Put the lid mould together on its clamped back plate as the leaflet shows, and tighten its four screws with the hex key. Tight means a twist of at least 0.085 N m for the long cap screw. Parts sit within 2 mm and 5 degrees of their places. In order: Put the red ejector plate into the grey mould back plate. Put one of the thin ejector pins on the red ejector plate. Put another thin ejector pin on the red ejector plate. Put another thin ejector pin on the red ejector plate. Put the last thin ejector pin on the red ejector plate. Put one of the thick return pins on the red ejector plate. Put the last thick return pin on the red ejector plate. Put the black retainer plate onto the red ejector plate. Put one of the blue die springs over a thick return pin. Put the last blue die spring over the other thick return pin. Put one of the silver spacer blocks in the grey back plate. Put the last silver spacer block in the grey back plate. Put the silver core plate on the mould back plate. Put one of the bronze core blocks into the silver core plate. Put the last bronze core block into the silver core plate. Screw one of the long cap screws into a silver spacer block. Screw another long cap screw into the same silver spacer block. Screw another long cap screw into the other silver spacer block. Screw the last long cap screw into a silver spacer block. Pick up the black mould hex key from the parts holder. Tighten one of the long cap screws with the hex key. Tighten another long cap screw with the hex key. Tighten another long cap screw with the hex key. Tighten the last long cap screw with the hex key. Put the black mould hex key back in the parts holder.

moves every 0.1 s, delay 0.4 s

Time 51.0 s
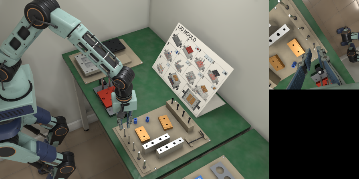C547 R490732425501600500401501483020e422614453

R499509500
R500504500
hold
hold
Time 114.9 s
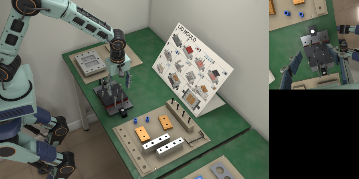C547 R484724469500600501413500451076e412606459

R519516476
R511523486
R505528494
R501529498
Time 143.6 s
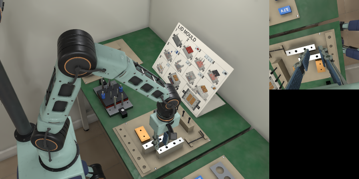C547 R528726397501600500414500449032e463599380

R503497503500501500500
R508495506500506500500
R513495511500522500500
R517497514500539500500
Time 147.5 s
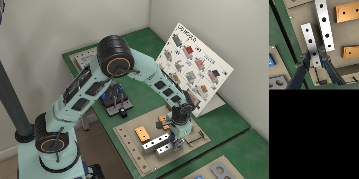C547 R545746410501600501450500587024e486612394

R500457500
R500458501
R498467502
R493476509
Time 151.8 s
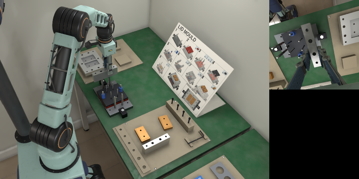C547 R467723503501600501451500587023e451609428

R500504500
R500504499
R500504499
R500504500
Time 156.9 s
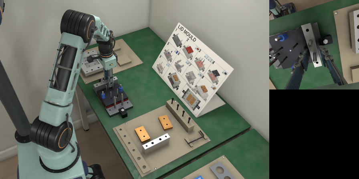C547 R467743503501600501451500587034e454616436

R505476493
R512484483
R521491471
R526496463500500501500
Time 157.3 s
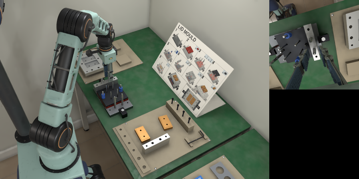C547 R467732503501600501451499587034e452612431

R530499458
R531499457
R531500456
R531500456
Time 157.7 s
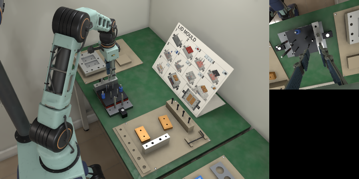C547 R472724496501600502451499587034e452607424

R530500456
R531500456
R531499456
R531500456
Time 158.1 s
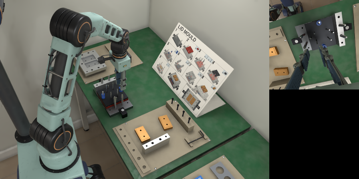C547 R485724477501600502451499587034e455602412

R531500456
R531500456
R531500456
R531500456
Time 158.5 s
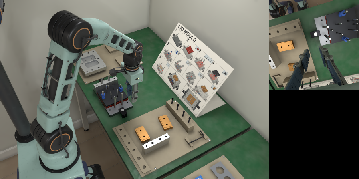C547 R499724458501600502451499587034e456599403

R532500456499500500500
R531502458
R526508463
R520515471
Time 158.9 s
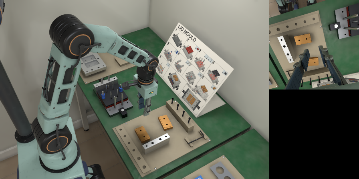C547 R513724438501600502451499587034e458598397

R514520480
R506524491
R501523497
R500516500
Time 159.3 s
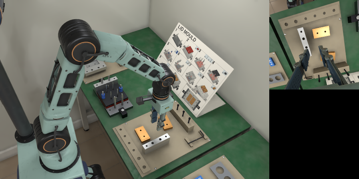C547 R526726420500600501450499587034e464600393

R500508500
hold
hold
hold
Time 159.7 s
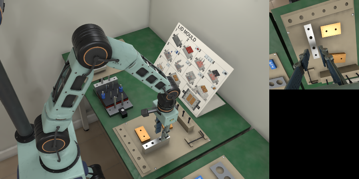C547 R530735415500600501450500587034e471603393

R499505500500500500504
R499511500
R500516500
R500519500
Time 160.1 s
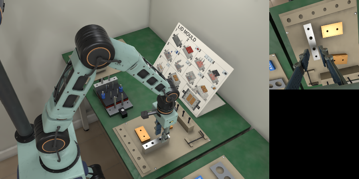C547 R530737415501600501451500587034e473604394

R500516500
R500510500
R500504500
R499501500
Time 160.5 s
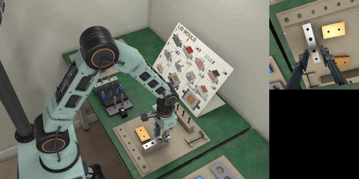C547 R530742415501600501451500587038e475605395

hold
hold
R500500500500500500472
hold
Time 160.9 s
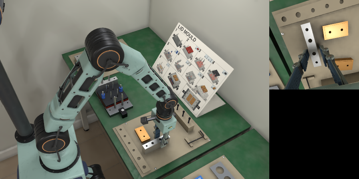C547 R530746415501600501451500587038e478608396

hold
hold
hold
hold
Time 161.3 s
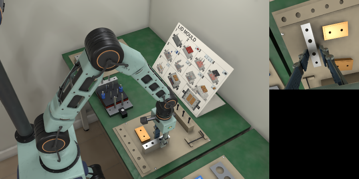C547 R529746415501600501451500587033e478607396

R500499500
R500495500
R501488500
R501477500
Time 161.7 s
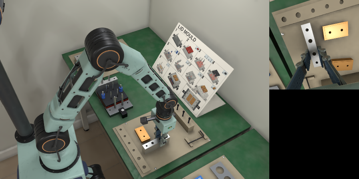C547 R530746415501600501451500587024e478607396

R501468500
R500460500
R500457501
R499463502
R497470504
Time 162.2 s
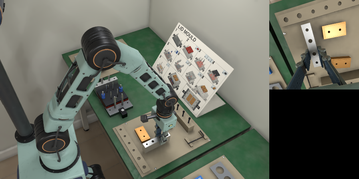C547 R530741415501600501451500587023e475605395

R490480513
R482487524
R474493534
R468497540
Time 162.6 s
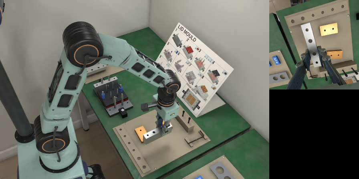C547 R529724415501600501451500587024e465599391

R467499541
R467499542
R467499542
R466499543
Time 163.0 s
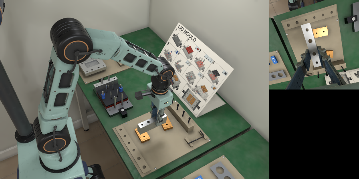C547 R522718425501600501451500587023e458597392

R467499542
R468499541
R470500538
R473501534
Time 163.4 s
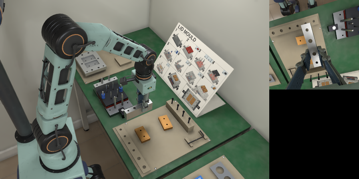C547 R507718443501600500451500587023e454597396

R479503527
R484504521
R491505512
R496504505
